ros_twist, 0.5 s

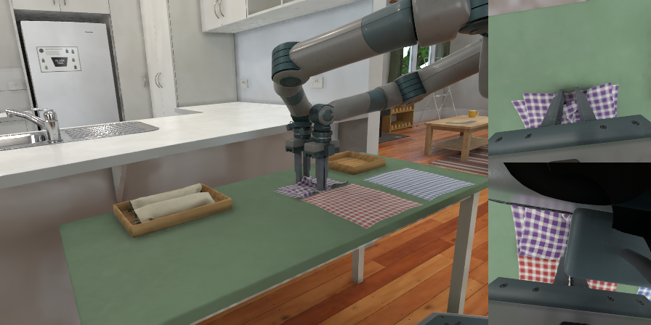R 556 181 14, -1 0 -100, 2 -100 0, 4. L 661 176 15, 0 0 -100, 1 -100 0, 27. Base. Camera -260 1013 413, 82 -51 -25, -54 -84 -5

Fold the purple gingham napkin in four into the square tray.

right_twist: {linear: {x: 0.000, y: 0.000, z: 0.000}, angular: {x: 0.00, y: 0.00, z: 0.00}}
right_gripper: {position: 0.006}
left_twist: {linear: {x: 0.000, y: 0.013, z: 0.000}, angular: {x: 0.00, y: 0.00, z: 0.00}}
left_gripper: {position: 0.032}
cmd_vel: {linear: {x: 0.000, y: 0.000}, angular: {z: 0.000}}
